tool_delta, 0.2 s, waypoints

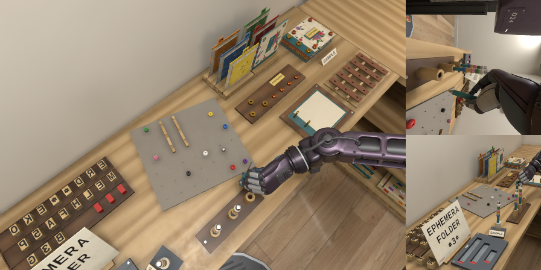R 118 613 178, -74 62 26, -44 -15 -89, 1, tips 14 29 104, 14 49 105, 5 37 56, -9 35 50, -18 34 45. Camera 737, 3 90 43, 100 -3 0

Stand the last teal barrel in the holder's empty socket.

R522512478496494480499t501504499i500497499m500500501r500500501l500500500
